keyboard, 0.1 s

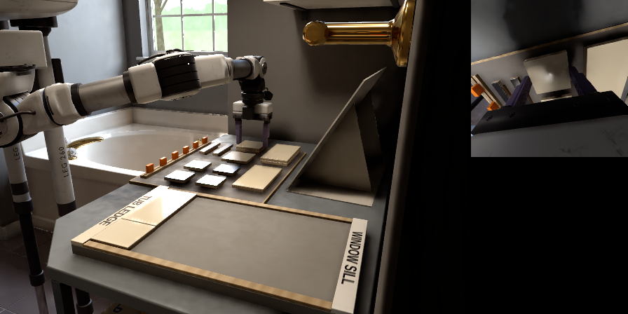R 51 298 1100, -1 100 0, 92 1 -40, 76. Base. Camera 339, 0 30 95, 100 0 0

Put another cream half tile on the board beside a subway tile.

> x10
